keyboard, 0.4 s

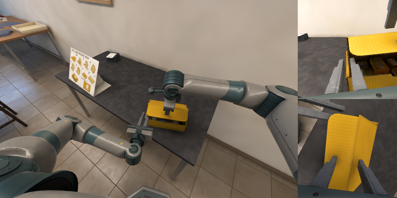R 107 515 422, 6 95 30, 19 -31 93, 56. L -19 583 425, 18 21 96, 98 -3 -18, 16. Base. Head 15 46. Camera 707, 0 72 69, 100 0 0

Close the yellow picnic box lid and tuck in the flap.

L> a30 r1 w46 k19 e15 j1 x6
